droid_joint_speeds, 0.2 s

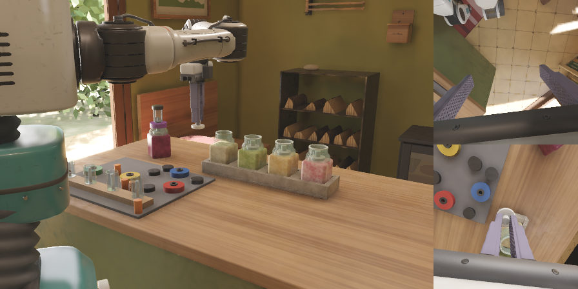R joints 93 62 -89 62 -90 94 -47, 514 -523 171, 0 0 -100, 73 -68 0, 14. L joints -28 133 53 127 129 -79 63, 316 197 289, 0 0 -100, 0 100 0, 128. Torso joints 384. Base. Camera -701 -144 439, 91 -33 -27, -34 -94 0

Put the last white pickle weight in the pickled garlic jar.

[0.10, 0.25, 0.05, -0.28, -0.08, 0.13, -0.54, 0.92, 0.00, 0.00, 0.00, 0.00, 0.00, 0.00, 0.00, 0.00, 0.000, 0.000, 0.000, 0.00]
